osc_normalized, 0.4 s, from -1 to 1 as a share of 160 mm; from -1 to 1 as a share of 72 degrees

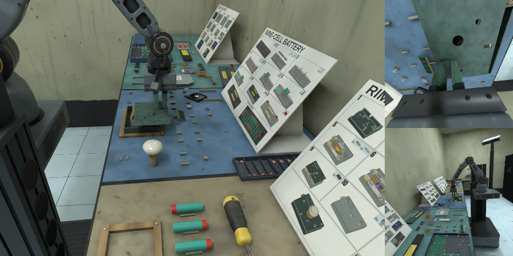R 158 -396 869, 1 0 -100, -2 100 0, 14. Base. Camera -597 -371 1225, 85 -15 -51, -15 -99 4

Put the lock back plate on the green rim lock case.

[-0.002, 0.000, -0.045, 0.004, 0.003, -0.013, 1.00, 0.000, 0.000, 0.000]
